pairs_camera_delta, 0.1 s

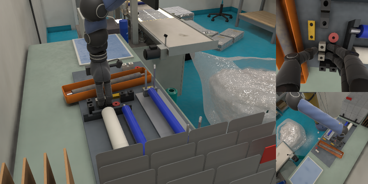R -137 28 958, 0 81 59, 32 56 -77, 26, tips 0 -25 177, 15 24 178, -15 24 178. Base. Camera 1442, -2 -84 -54

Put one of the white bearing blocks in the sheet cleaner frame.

position x=+0 y=-2 z=-1 grip=-10 thumb thumb_x=+0 thumb_y=+5 thumb_z=-1 index index_x=+0 index_y=-5 index_z=+0 middle middle_x=+0 middle_y=-4 middle_z=+0
